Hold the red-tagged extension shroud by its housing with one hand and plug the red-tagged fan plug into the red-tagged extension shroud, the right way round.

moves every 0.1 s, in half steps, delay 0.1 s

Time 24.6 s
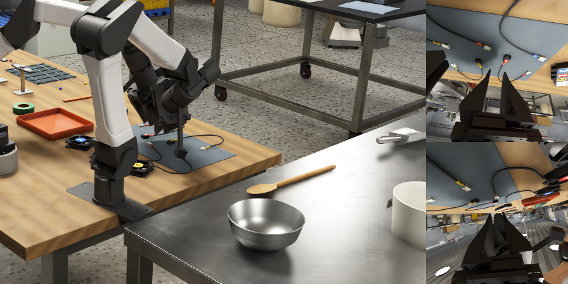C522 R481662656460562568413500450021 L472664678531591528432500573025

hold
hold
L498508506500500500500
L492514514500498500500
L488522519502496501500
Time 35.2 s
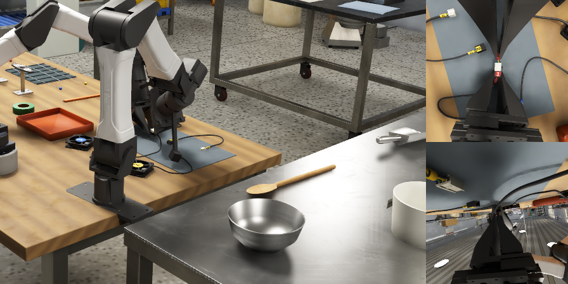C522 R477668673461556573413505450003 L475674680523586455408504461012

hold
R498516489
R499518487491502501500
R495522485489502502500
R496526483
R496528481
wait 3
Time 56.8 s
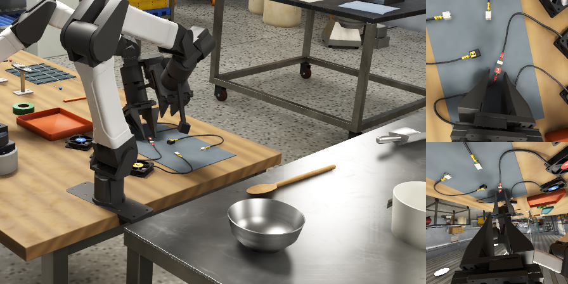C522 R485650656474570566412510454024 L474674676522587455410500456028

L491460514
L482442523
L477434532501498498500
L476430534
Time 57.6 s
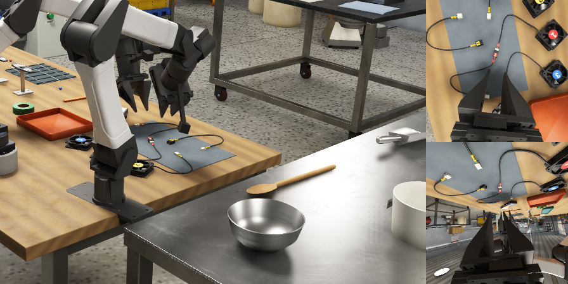C522 R485650656473570566412510454024 L467657684521587456410499456028

hold
hold
hold
hold
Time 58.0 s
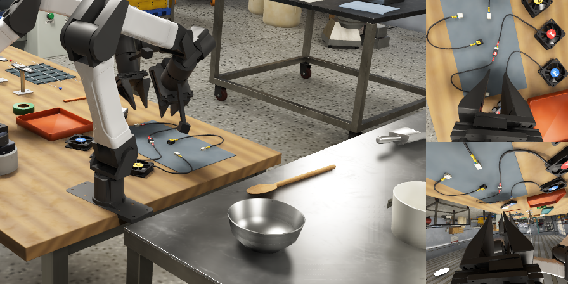C522 R485650656473570566412510454024 L466657685521587456410499456028

hold
hold
hold
hold
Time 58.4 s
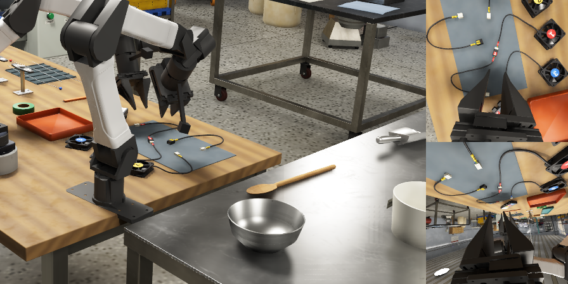C522 R485650656474570566412510454024 L466657685521587456410499456028

done
